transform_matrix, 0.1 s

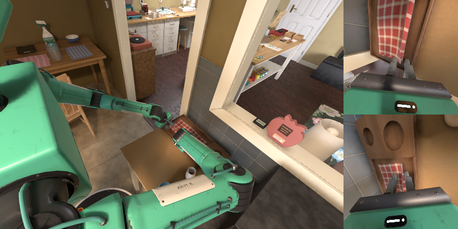R 654 -51 57, 50 0 -87, -86 -4 -50, 22. L 644 161 56, 50 0 -86, -86 -2 -50, 22. Base. Camera 198 -358 855, 46 53 -71, 80 -60 8
right matrix: 0.035 -0.865 0.501 0.654 -0.999 -0.038 0.005 -0.051 0.015 -0.501 -0.865 0.057; gripper: 0.022
left matrix: 0.017 -0.864 0.504 0.644 -1.000 -0.018 0.004 0.161 0.006 -0.504 -0.864 0.056; gripper: 0.022
base: 0.000 0.000 0.000

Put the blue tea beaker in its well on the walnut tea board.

right matrix: 0.036 -0.883 0.468 0.653 -0.999 -0.039 0.003 -0.051 0.015 -0.468 -0.884 0.068; gripper: 0.027
left matrix: 0.018 -0.882 0.471 0.644 -1.000 -0.019 0.002 0.160 0.007 -0.471 -0.882 0.067; gripper: 0.027
